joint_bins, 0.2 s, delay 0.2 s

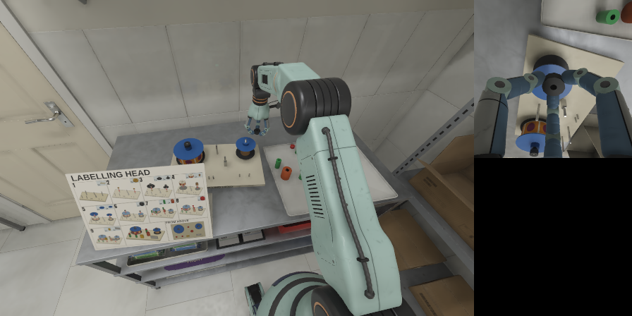R joints 2 49 59 0 68 -159, 647 -27 1008, 0 0 -100, -92 40 0, 25, tips 0 -20 146, 19 10 146, -17 10 146. Torso joints 316. Base. Head -12 50. Camera 44 195 1564, 63 -14 -76, -21 -98 0

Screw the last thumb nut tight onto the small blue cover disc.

128 129 127 128 129 128 17 128 128 128 128 128 128 128 128 128 128 128 139 128 128 128
